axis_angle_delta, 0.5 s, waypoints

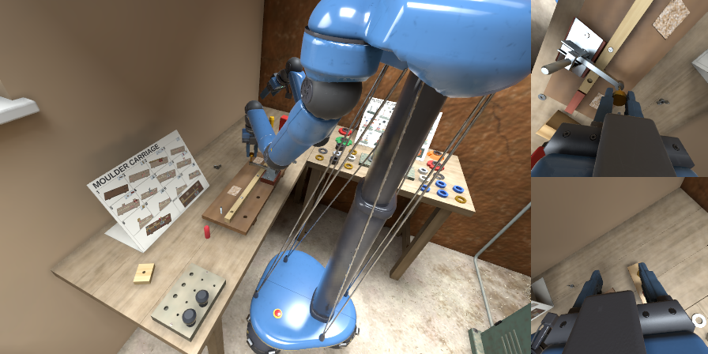R 466 -451 345, 59 -26 -76, -41 -91 0, 66. L 424 -188 149, 0 0 -100, 88 47 0, 24. Base. Camera 18 721 814, 26 -73 -63, -92 -39 8

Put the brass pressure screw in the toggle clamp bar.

right position: 0.0 0.0 0.0
left position: 0.1 0.0 -0.7; rotation: -0.78 -0.54 -0.31 0.1; gripper: 0.0
base: 0.0 0.0 0.0
